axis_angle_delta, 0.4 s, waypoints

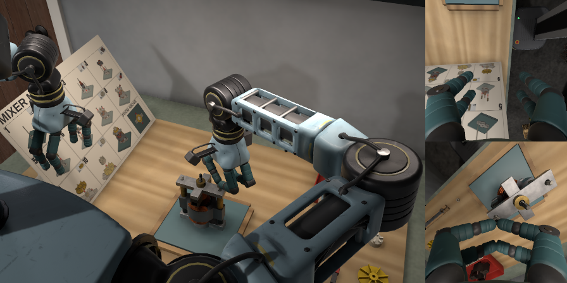R 468 -137 155, 0 0 -100, 63 78 0, 0, tips 18 -7 109, 19 9 110, -19 6 107, -19 -6 107. L 391 193 215, 1 0 -100, -100 6 -1, 74, tips 18 45 131, 19 -45 131, -19 -45 131, -19 45 131. Base. Camera -116 -324 780, 72 27 -64, 34 -94 -1

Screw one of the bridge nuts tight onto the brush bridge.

right position: 0.0 0.0 -0.8; rotation: -0.05 -0.21 -0.98 0.1; gripper: 0.0; thumb: 0.0 0.5 -0.3; index: 0.0 -0.8 -0.6; middle: 0.0 -0.5 -0.3; ring: 0.0 0.5 -0.3
left position: 0.1 0.0 0.0; gripper: 7.6; thumb: 0.0 0.0 0.0; index: 0.0 0.0 0.0; middle: 0.0 0.0 0.0
base: 0.0 0.0 0.0
